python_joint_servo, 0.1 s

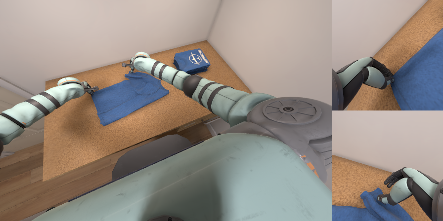R joints 55 13 -38 52 31 -50 82, 672 -38 852, 18 42 -89, 96 -27 7, 31, tips 13 18 105, 18 61 105, 4 62 106. L joints 59 46 -72 77 50 -61 88, 602 229 823, 2 1 -100, -99 -14 -2, 0, tips 15 -37 103, 18 -47 105, 6 -39 102. Torso joints 289. Base. Camera 94 -24 1395, 38 -19 -91, -38 -92 3
right.servo_j([0.963, 0.221, -0.669, 0.908, 0.538, -0.878, 1.436])
right.gripper.move(0.031)
right.move_thumb(0.013, 0.018, 0.105)
right.move_index(0.018, 0.061, 0.105)
right.move_middle(0.004, 0.062, 0.106)
left.servo_j([1.030, 0.797, -1.253, 1.349, 0.878, -1.068, 1.532])
left.gripper.move(0.000)
left.move_thumb(0.015, -0.037, 0.103)
left.move_index(0.018, -0.047, 0.105)
left.move_middle(0.006, -0.039, 0.102)
torso.move(0.289)
base.move(0.000, 0.000, 0.000)

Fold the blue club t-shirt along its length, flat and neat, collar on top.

right.servo_j([0.968, 0.217, -0.670, 0.896, 0.538, -0.870, 1.433])
left.move_thumb(0.018, -0.067, 0.083)
left.move_index(0.016, -0.022, 0.091)
left.move_middle(0.004, -0.033, 0.099)
